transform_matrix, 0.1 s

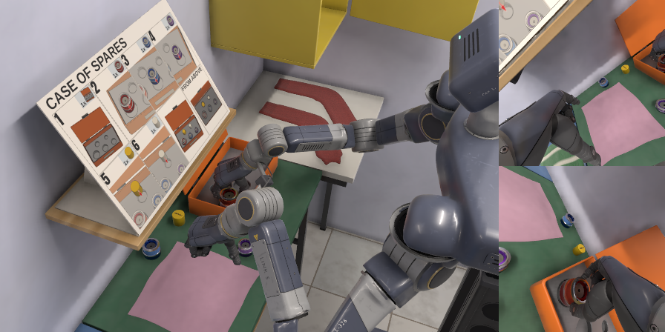R 587 -94 72, 9 -15 -98, 87 50 0, 31, tips 14 14 124, 14 76 125, 6 45 63, -10 43 56, -22 42 51. L 488 217 226, 0 0 -100, -100 0 0, 72, tips 15 12 123, 15 -106 124, 6 -44 74, -10 -40 66, -21 -39 60. Base. Camera 152 847 1132, 27 -69 -68, -93 -38 1
right matrix: -0.492 0.866 0.091 0.587 0.853 0.500 -0.150 -0.094 -0.176 0.004 -0.984 0.072; gripper: 0.031; thumb: 0.014 0.014 0.124; index: 0.014 0.076 0.125; middle: 0.006 0.045 0.063; ring: -0.010 0.043 0.056; little: -0.022 0.042 0.051
left matrix: 0.001 -1.000 -0.002 0.488 -1.000 -0.001 -0.001 0.217 0.001 0.002 -1.000 0.226; gripper: 0.072; thumb: 0.015 0.012 0.123; index: 0.015 -0.106 0.124; middle: 0.006 -0.044 0.074; ring: -0.010 -0.040 0.066; little: -0.021 -0.039 0.060
base: 0.000 0.000 0.000

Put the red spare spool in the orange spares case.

right matrix: -0.491 0.866 0.092 0.587 0.853 0.500 -0.150 -0.094 -0.176 0.005 -0.984 0.057; gripper: 0.016; thumb: 0.015 0.037 0.121; index: 0.017 0.053 0.120; ring: -0.010 0.043 0.055
left matrix: 0.001 -1.000 -0.002 0.488 -1.000 -0.001 0.000 0.217 0.000 0.002 -1.000 0.226; index: 0.016 -0.106 0.124
